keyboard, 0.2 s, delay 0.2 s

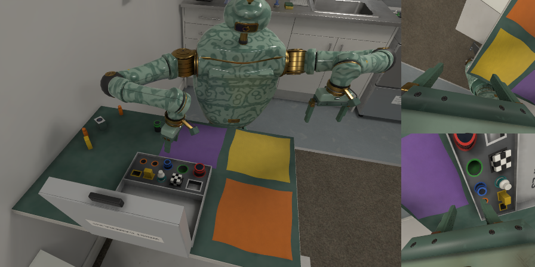R -101 683 664, -16 99 5, -36 0 -93, 56. L 462 590 713, 0 100 0, -100 0 -4, 110. Base. Camera 798, 1 69 73, 100 -1 0

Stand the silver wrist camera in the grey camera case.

R> a33 w20 e3
